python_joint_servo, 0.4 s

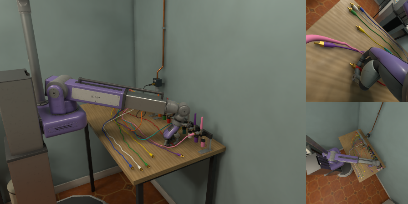R joints 35 80 199 -4 -102 160, 546 -368 -3, 26 -2 -96, -92 28 -26, 0, tips 17 38 104, 20 56 103, 7 31 75, -8 28 68, -16 30 59. Torso joints 693. Base. Camera -190 -1332 742, 49 79 -36, 85 -53 0
arm.servo_j([0.607, 1.404, 0.199, -0.070, -1.786, 2.800])
arm.gripper.move(0.000)
arm.move_thumb(0.017, 0.038, 0.104)
arm.move_index(0.020, 0.056, 0.103)
arm.move_middle(0.007, 0.031, 0.075)
arm.move_ring(-0.008, 0.028, 0.068)
arm.move_little(-0.016, 0.030, 0.059)
torso.move(0.693)
base.move(0.000, 0.000, 0.000)

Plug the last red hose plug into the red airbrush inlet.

arm.servo_j([0.579, 1.515, 0.181, -0.126, -1.893, 2.655])
arm.move_thumb(0.022, 0.062, 0.084)
arm.move_index(0.025, 0.034, 0.083)
arm.move_middle(0.007, 0.031, 0.072)
arm.move_ring(-0.008, 0.028, 0.065)
arm.move_little(-0.016, 0.031, 0.058)
